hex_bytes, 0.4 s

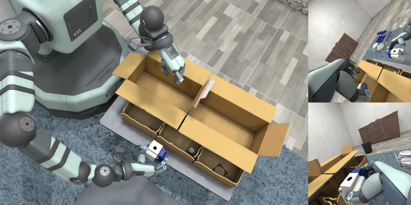R 89 829 226, 50 35 79, 84 1 -54, 61, tips 13 3 104, 17 77 105, 3 77 105, -11 77 102. L 122 654 427, 16 98 -14, -63 21 75, 18, tips 14 -18 91, 14 -60 92, 5 -37 62, -8 -34 55. Camera 1175, 9 89 46, 100 -10 0

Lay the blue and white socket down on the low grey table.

61F8329F08097E38066CE800800800800800800800800800800800800800800800800800800C60800800800800800800800800800800800800
